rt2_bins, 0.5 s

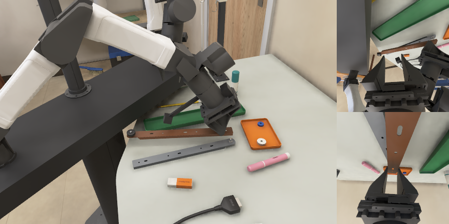R 414 140 54, 45 35 -82, -62 78 0, 26. L 242 147 164, 15 -43 -89, 90 43 -6, 44. Camera 688 -361 544, -54 59 -60, 77 63 -8

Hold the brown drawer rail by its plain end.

0 193 78 134 131 125 46 202 147 53 107 115 113 97 106
